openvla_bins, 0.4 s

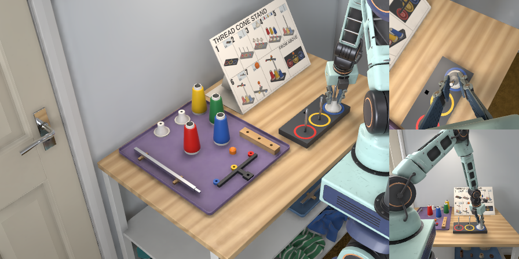R 493 -111 1957, 7 50 86, 100 -6 -4, 23. Base. Camera 1287, -7 -76 -65

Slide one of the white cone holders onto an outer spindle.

128 128 128 128 128 128 74 128 128 128
